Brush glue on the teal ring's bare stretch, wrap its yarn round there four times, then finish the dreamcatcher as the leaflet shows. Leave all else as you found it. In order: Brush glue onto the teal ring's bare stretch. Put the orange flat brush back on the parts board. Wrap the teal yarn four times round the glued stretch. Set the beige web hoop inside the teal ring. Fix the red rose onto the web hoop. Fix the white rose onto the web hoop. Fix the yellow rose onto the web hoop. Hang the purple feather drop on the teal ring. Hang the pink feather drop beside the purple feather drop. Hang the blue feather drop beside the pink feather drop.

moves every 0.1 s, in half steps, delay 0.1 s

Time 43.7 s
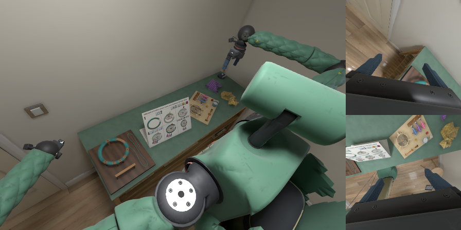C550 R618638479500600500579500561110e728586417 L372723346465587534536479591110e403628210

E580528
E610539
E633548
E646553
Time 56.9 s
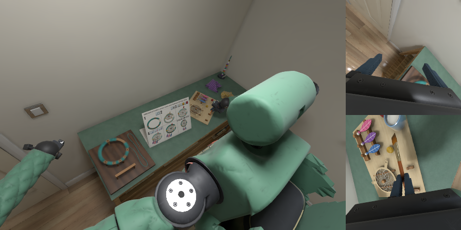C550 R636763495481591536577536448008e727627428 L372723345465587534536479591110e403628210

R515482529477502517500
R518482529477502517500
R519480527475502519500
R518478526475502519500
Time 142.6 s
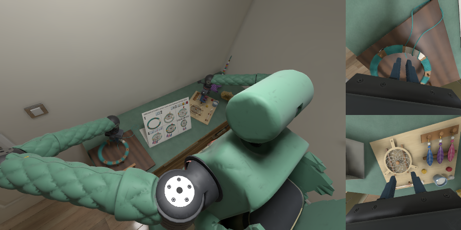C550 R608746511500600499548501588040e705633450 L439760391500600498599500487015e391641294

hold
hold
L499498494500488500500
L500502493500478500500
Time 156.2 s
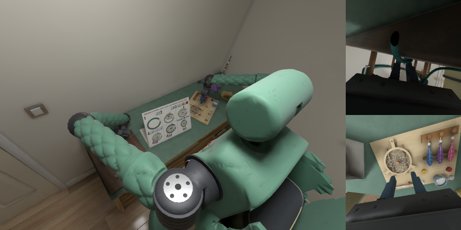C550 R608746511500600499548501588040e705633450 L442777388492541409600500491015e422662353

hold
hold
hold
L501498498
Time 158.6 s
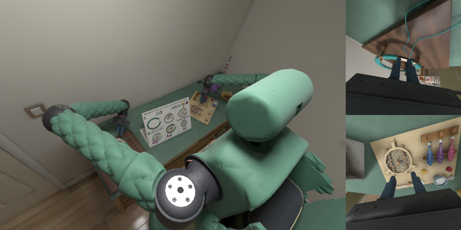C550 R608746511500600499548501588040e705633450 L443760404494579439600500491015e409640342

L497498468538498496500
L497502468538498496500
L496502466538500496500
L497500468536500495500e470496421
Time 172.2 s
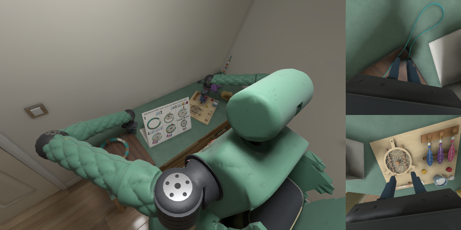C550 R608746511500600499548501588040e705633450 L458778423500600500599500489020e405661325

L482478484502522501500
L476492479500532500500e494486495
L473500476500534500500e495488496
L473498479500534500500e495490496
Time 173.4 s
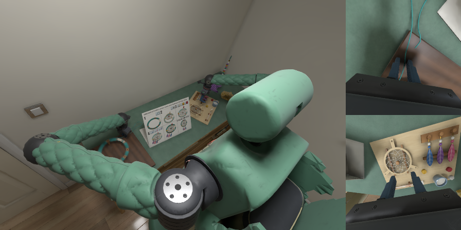C550 R608746511500600499548501588040e705633450 L448780415500600500585500447019e401657318

L500500497500500500497
hold
hold
L500500497500500500497
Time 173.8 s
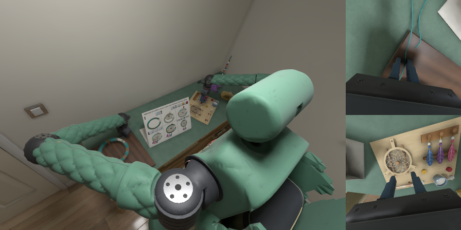C550 R608746511500600499548501588040e705633450 L448780415500600500585500447017e401657318

hold
L501500496500500500497
hold
L501500496500500500497
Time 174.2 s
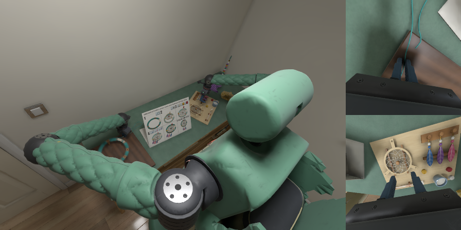C550 R608746511500600499548501588040e705633450 L448780415500600500585500447011e401657318

hold
L500500497500500500497
hold
hold
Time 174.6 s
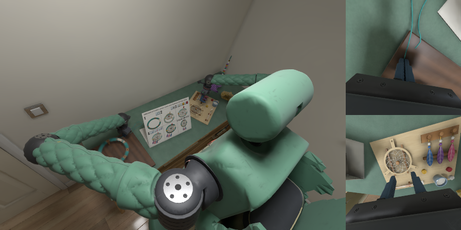C550 R608746511500600499548501588040e705633450 L448780415500600500585500447002e401657318

hold
hold
L506490495500506500500
L516482492500510500500
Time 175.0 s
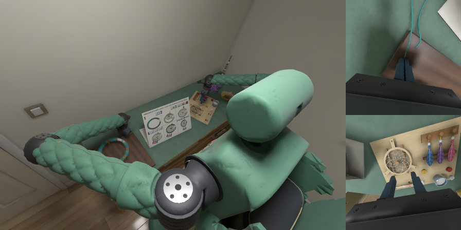C550 R608746511500600499548501588040e705633450 L448780415500600500585500447002e401657318

L529482489500518500500e505490519
L538488486500526500500
L538492484500528500500
L532496482500526500500
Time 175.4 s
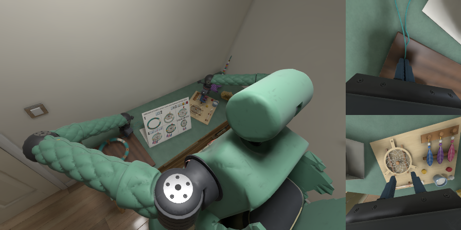C550 R608746511500600499548501588040e705633450 L454777413500600500577500436002e401654320

L526498480501522498500
L521500479501522498500
L519500479500522500500
L518498483500518500500
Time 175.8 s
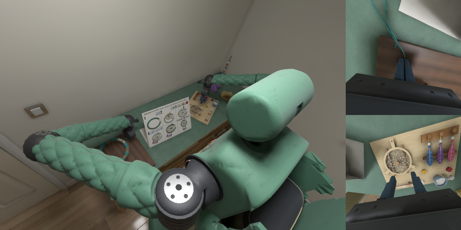C550 R608746511500600499548501588040e705633451 L460777410500600500564500423002e400654320

L510498490
L502498494500502500500
hold
hold
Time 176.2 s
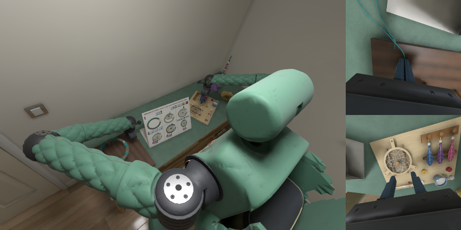C550 R608746511500600499548501588040e705633451 L462777408500600500557500418002e401654320

L507496498500504500500
L512496497500508500500e509498522
L515498497500510500500
L515498497500508500500
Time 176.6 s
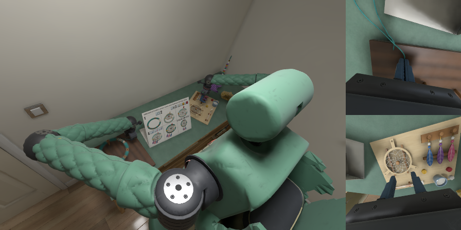C550 R608746511500600499548501588040e705633450 L463777408500600500555500416002e401653321

hold
L502498497500502500500
L500498497
hold
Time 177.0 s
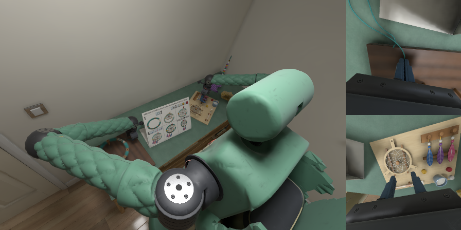C550 R608746511500600499548501588040e705633451 L465777407500600500552500414002e401653322

hold
L502500497
L506502499
L507504498
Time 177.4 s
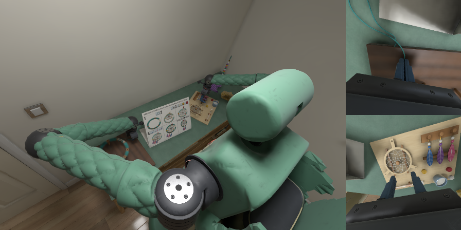C550 R608746511500600499548501588040e705633451 L466777407500600500551500414002e401653322

L505504496
L502502497
hold
hold
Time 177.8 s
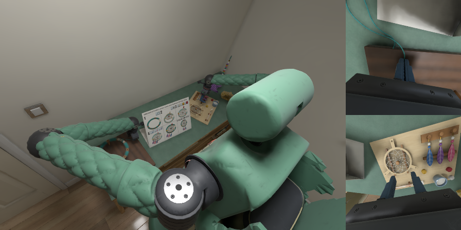C550 R608746511500600499548501588040e705633451 L467779408500600500551500414002e402654323

L504498498
L507498498502500501513
hold
hold
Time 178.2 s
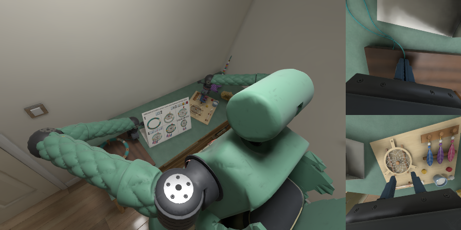C550 R608746511500600499548501588040e705633451 L467778408500600500551500414002e402654323

hold
hold
hold
R503500492502510497497 L496486499
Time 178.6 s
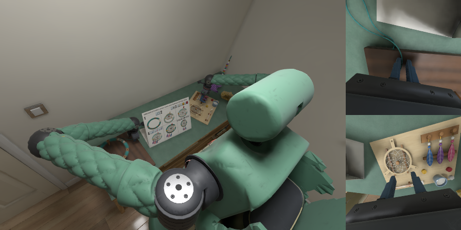C550 R608746511500600499548501588040e705633451 L468779408500600500551500414015e402654324

R510506487505522494500 L494472501
R513508483506530492497 L495448496
R515510484507534490500 L493426490e486456492
R516510482507536490497 L486406482500498500500e480444480
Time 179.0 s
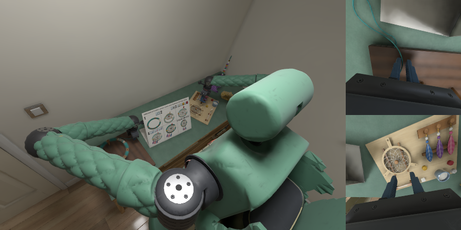C550 R610748509504600502560496580035e705633450 L467773408500600500552500414015e401651322

R515510481507536490500 L476400472498496499500e477444464
R515510481507536490497 L459414455498490499500e471450440
R515512481507536490500 L442434440500486500500e470460421
R515512481507534490497 L430452431500482500500e473468411
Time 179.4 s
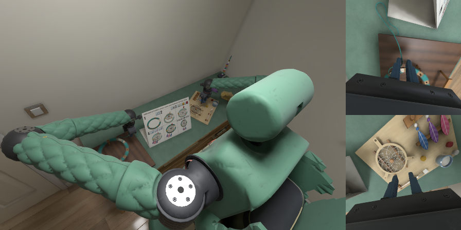C550 R613751506512599505579487560029e705634450 L461753402500600500555500416015e395638311

R515510481507534490500 L423462426500480500500e478474407
R515512481507536490497 L422468425498480499500e482480403
R516512479506536489500 L425468424498480499500e486480401
R516512482506536489497 L425468424500478500500e492480403
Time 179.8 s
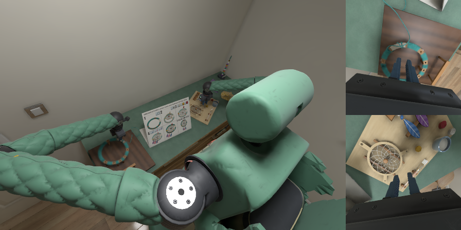C550 R616754502521598506591479536023e704636451 L445744387500600500566500425015e389632288

R516512482507536490500 L422468425500478500500e496480401
R516512479507536490500 L421468422500480500500e501484400
R516510479507534490500 L425468424499480502500e505486408
R515510481507536490500 L421468422499478502500e509486406
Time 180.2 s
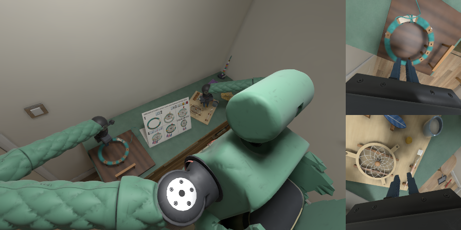C550 R620757498529596504595471509020e702637452 L428738371501600501577500436015e388627264

R515510481507536490500 L423470426500480500500
R514512478507536490500 L420468423500480500500
R514512478507534490500e479508514 L422468425498480499500
R516516479507534490500 L422468425500480500500
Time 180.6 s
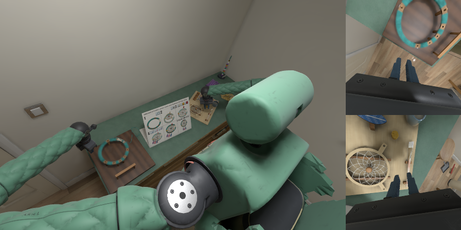C550 R623760495537593500591464482020e701639453 L411731354500600501586500449015e392624240

R517522481505534491500 L423468426500480500500
R523534483503526492500 L425468424499480502500
R526540490504516495500 L423466423499478502500
R522534491 L423466423500478500500
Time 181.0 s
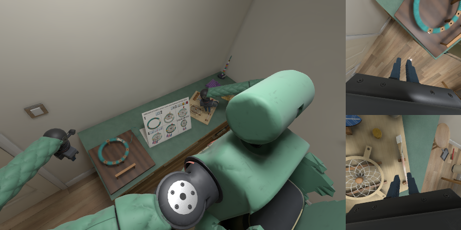C550 R627766491542590495582459459020e699641454 L394724338500600501593500463015e398624219

R512520497 L425468427500480500500
R505508496 L439474438500484500500
R501502498 L449478451499486502500
L472488474
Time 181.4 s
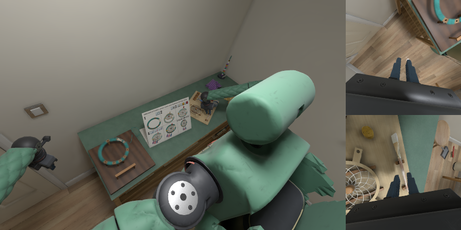C550 R630771490543590494580459457020e698643454 L379718323500600501597500477015e406625205

L493494492
L501496498500500500500
L503496500
hold
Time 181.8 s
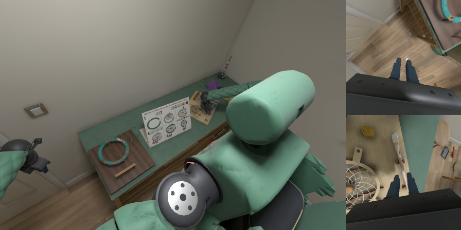C550 R630772490543590494580459457020e698643454 L375717320500600500598500481015e407625202

hold
L504498498
R503498500 L504498501
hold
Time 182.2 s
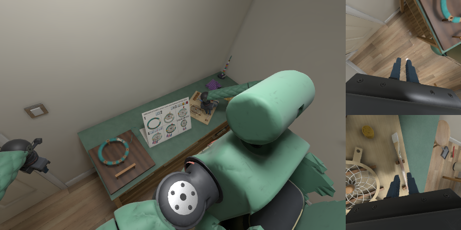C550 R630771490543590494580459457020e698643454 L375717320500600500598500481015e407625202

R503498500 L503496500
hold
hold
R508512496502500504500
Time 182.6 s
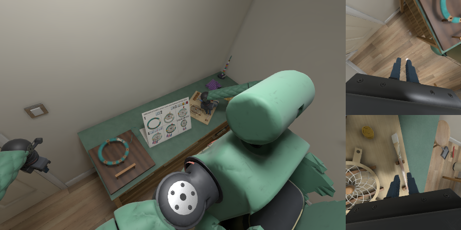C550 R630772490543590494580459457020e698643454 L375717320500600500598500481015e407625202

R516528495502500507500
R518528496
R514524498502500501500
R511520499502500501500 L501498498
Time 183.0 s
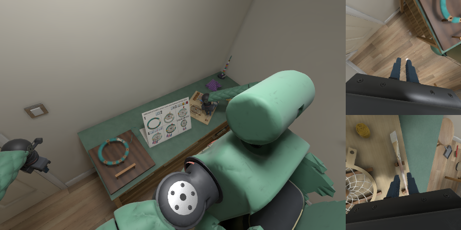C550 R633776490540591495582462457020e699644453 L375717320500600500598500481015e407625202

R510516497
R507508498
R501502498
hold
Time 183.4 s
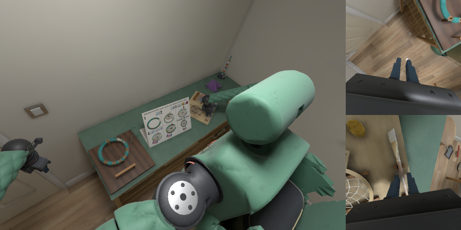C550 R635780490540592496582462456020e699645453 L375717320500600500598500481015e407625202

R501498498500500500480
hold
hold
hold
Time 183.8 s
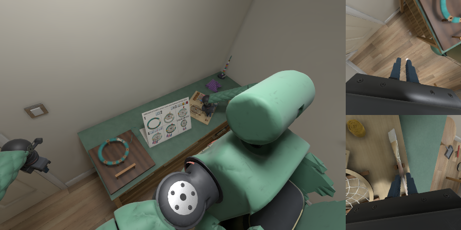C550 R634780490540592496582462456008e699645453 L375717320500600500598500481015e407625202

hold
hold
hold
hold
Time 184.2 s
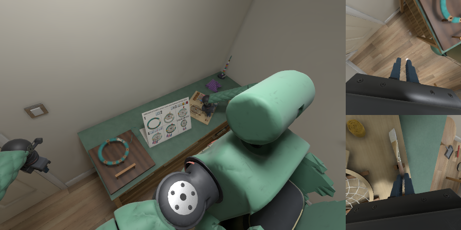C550 R635780490540592496582462456007e699645453 L375717320500600500598500481015e407625202

hold
hold
hold
hold
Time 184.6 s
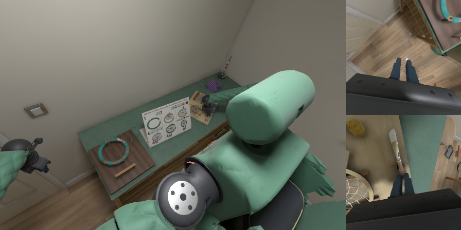C550 R634780490540592496582462456007e699645453 L375717320500600500598500481015e407625202

R498496499507502510500
R497494500511502521500
R500494500514500528500
R500496500517500531500
